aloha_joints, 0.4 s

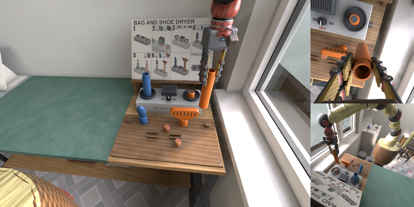R joints 26 41 17 57 0 65 -58, 713 -330 207, 0 -1 -100, 54 -84 0, 38. Torso joints 271. Base. Camera 182 -359 517, 67 34 -66, 42 -91 -5
[0.449, 0.717, 0.296, 0.990, -0.008, 1.133, -1.018, 0.29, 0.271, 0.000, 0.000, 0.000]

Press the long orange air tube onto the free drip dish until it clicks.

[0.350, 0.811, 0.217, 0.858, -0.005, 1.250, -0.921, 0.21, 0.271, 0.000, 0.000, 0.000]
